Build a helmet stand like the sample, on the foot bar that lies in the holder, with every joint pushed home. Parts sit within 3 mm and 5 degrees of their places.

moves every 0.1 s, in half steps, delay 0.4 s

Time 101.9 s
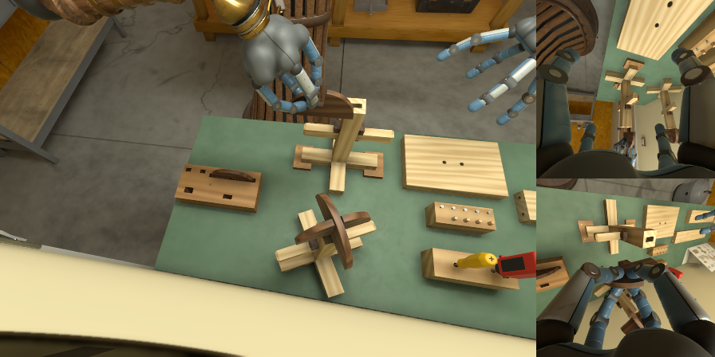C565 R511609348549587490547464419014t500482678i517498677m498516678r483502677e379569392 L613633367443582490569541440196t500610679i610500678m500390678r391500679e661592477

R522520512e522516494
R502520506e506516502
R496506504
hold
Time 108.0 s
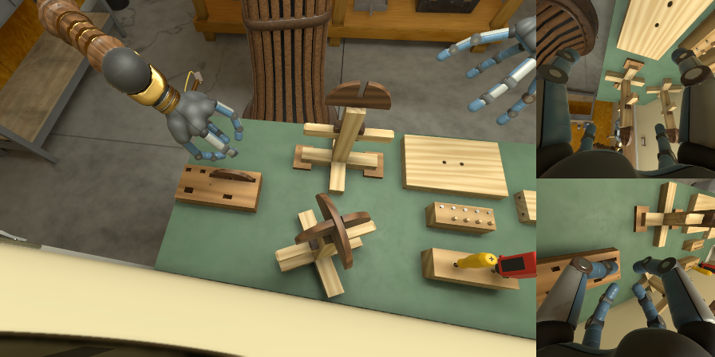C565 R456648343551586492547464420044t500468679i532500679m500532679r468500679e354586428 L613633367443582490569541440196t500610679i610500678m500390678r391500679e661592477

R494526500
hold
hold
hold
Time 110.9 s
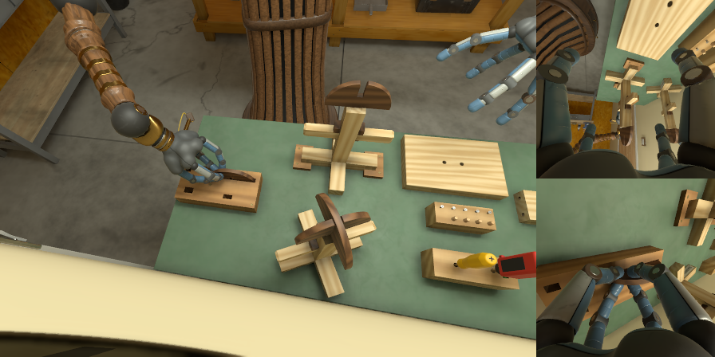C565 R442679340551586491548463420017t500482679i518499679m499519679r481501679e358599437 L613633367443582490569541440196t500610679i610500678m500390678r391500679e661592477

R498454502
R500450502
R500454500i491505495m506487493r513492493e490476488
R498464502
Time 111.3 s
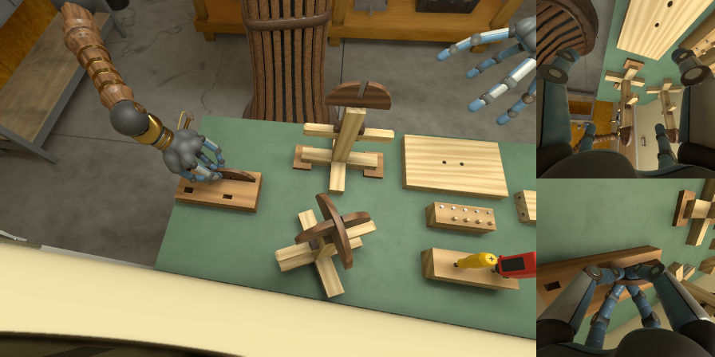C565 R442677340551586491547463420013t500484679i515498677m497517678r483503678e357598437 L613633367443582490569541440196t500610679i610500678m500390678r391500679e661592477

R500478502
R500492502i491506495m507487493r513491493
hold
Rt499510494i491507495r513490492
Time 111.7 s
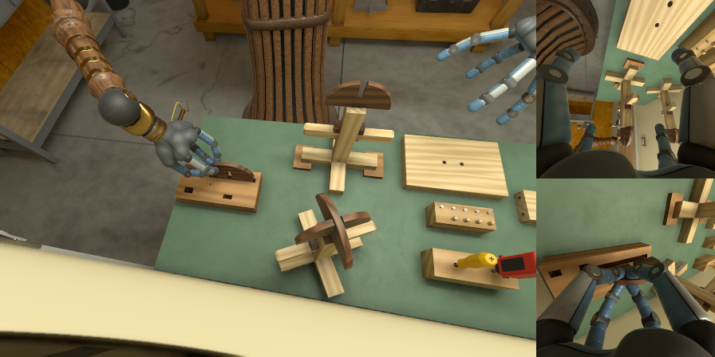C565 R442667339550586490548463420013t500484679i516498677m497517678r483503678e355594436 L613633367443582490569541440196t500610679i610500678m500390678r391500679e661592477

R502496502
R514480504500508500500
R530462506500516500500
R548444507500524500500t499510495i491509495m508487493r513489493
R560430509500532498500
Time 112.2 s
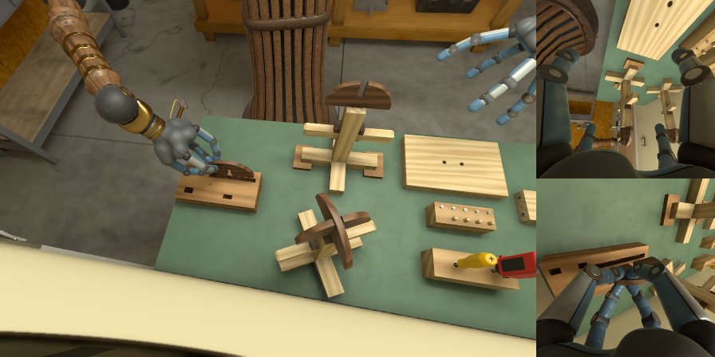C565 R442666340551586491548463420013t500484679i516498677m497517678r483503678e354593436 L613633367443582490569541440196t500610679i610500678m500390678r391500679e661592477

R568422509500534498500e506490480
R568422509502536498500
R568422509502536498500t499511494i491509495m509486492
R570422511500536498500
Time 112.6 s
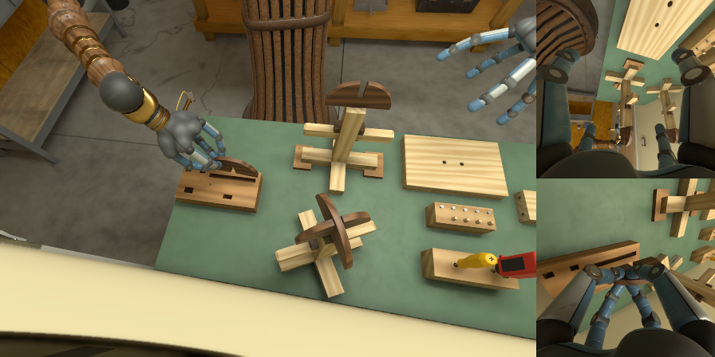C565 R448658340549586485538464415013t500484678i516498677m497517678r483503678e354592436 L613633367443582490569541440196t500610679i610500678m500390678r391500679e661592477

R570422513500536498500
R570424517500536498500t499511494e541496435
R572424521500536498500t499511494m509486492e549490425
R572426521500536498500t499511494e557488419
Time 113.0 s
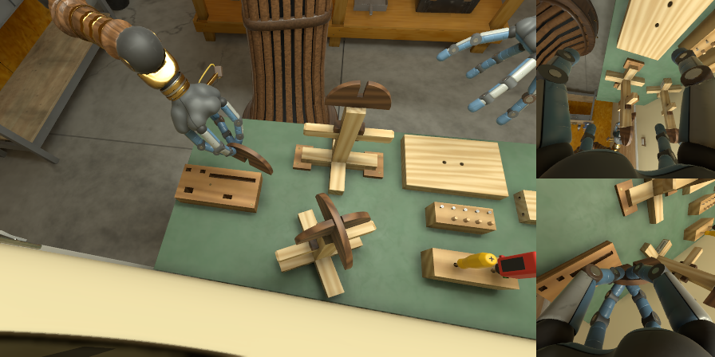C565 R463641341544586474514465408013t500484679i516498677m497517678r483503678e356590430 L613633367443582490569541440196t500610679i610500678m500390678r391500679e661592477

R572428523500536498500t499511494m510486492
R572428525500534498500t499511494
R574430529500534498500t499511494
R576436529500536500500t498511494e607466404
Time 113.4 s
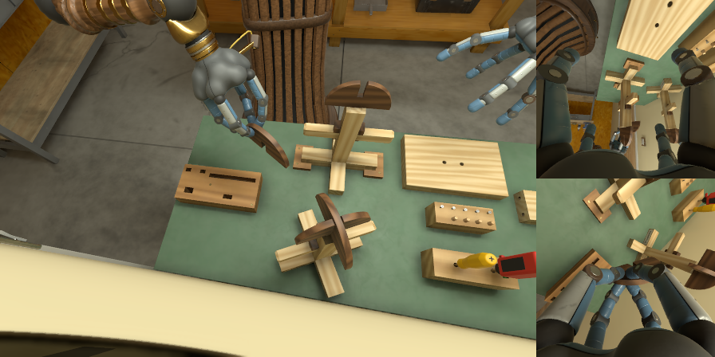C565 R479625344536586463488465407013t500484679i516498677m498517678r483503678e364590417 L613633367443582490569541440196t500610679i610500678m500390678r391500679e661592477

R580442531500536500500t498511494e611438402
R582448533500536500500t498511494e607398402
R585456535498536500500t498511494e611372408
R589462537498536498500t498511494e619364422
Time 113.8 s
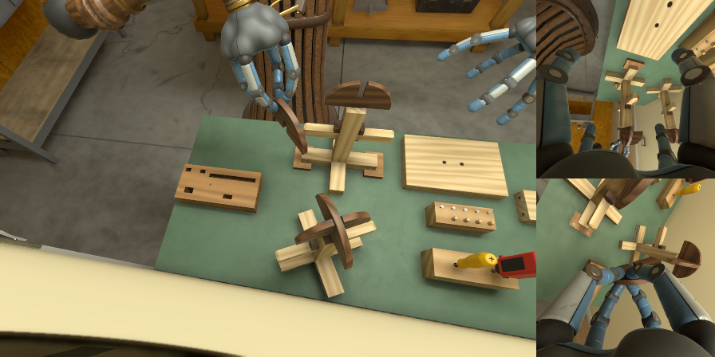C565 R495609348526586455463466414013t500484679i516498677m498517678r483503678e381586398 L613633367443582490569541440196t500610679i610500678m500390678r391500679e661592477

R593466539500536498500t498511494e631368440
R593470539502536498500t498511494e641374460
R593474539500534498500t498511494e640380478 Le500498494
R585480535500532498500t498511494e628410492
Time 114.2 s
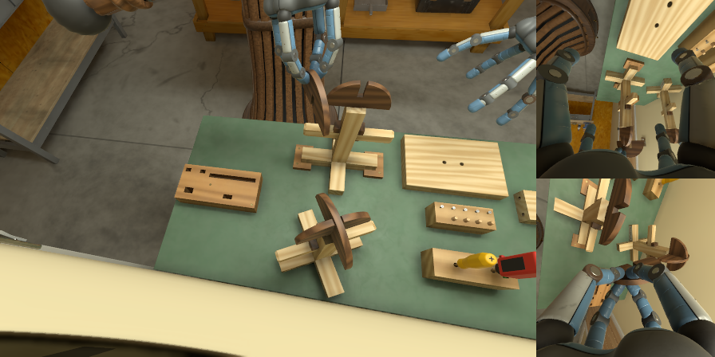C565 R513598355512586450441465427013t500484679i516498677m498517678r483503678e405566377 L613633367443582490569541440196t500610679i610500678m500390678r391500679e661592477

R558494525500522498500t498511494e592462501
R530510516502512498500t498511494e548502501
R508510506t498511494
Rt498511494
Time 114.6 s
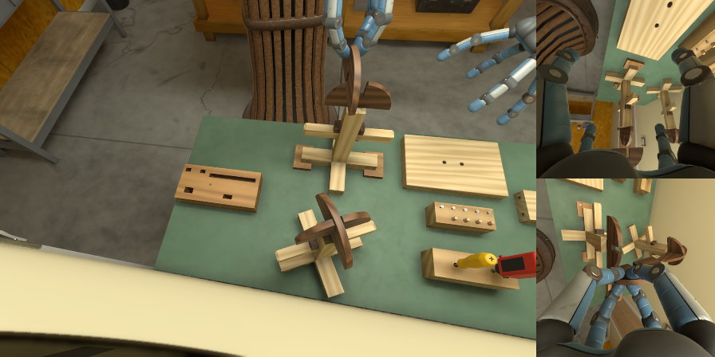C565 R533592362498585448423466446013t500484679i516498677m498517678r483503678e436538367 L614633367443582490569541440196t500610679i610500678m500390678r391500679e661592477

Rt498511494
Rt498511494
Rt498511494
R498498504t498511494
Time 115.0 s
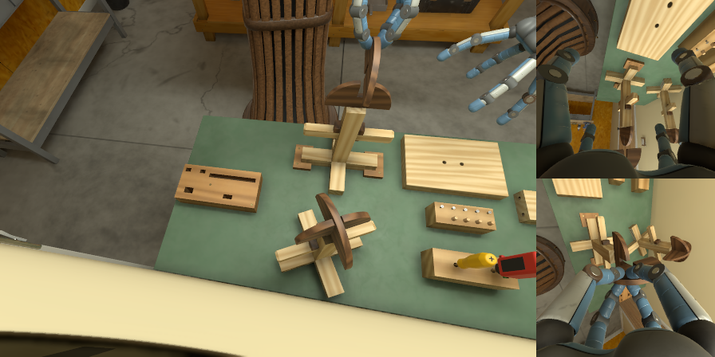C565 R542593366493586449417466455013t500484679i516498677m498517678r483503678e449534367 L614633367443582490569541440196t500610679i610500678m500390678r391500679e662592477

R496502502t498511494
R496506502t498511494
R496514502t498511494
R498526502t498511494
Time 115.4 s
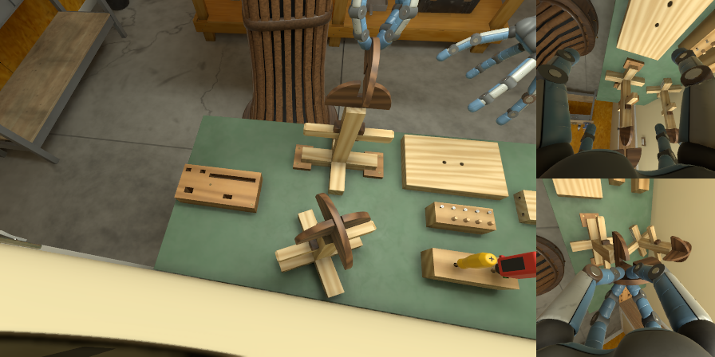C565 R542593366493586449417467455013t500484679i516498677m498517678r483503678e449534367 L613633367443582490569541440196t500610679i610500678m500390678r391500679e662592477

R498532502t498511494
R498528504t498511494
R498522504t498511494e504508500
R498524504t498511494
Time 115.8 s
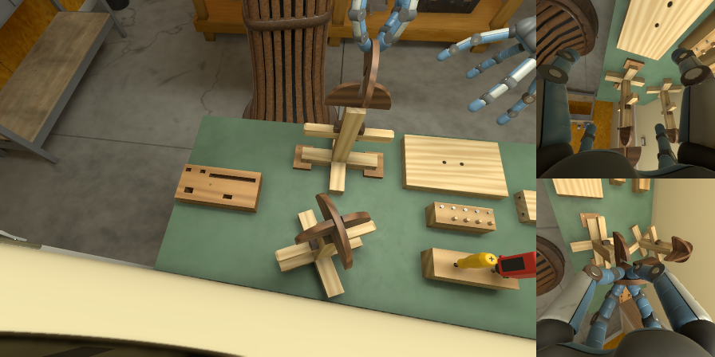C565 R542594366493586449417467455013t500484679i516498677m498517678r483503678e449535367 L613633367443582490569541440196t500610679i610500678m500390678r391500679e662592477

R496520502t498511494
R496516502t498511494
R498512502t498511494
R498512504t498511494
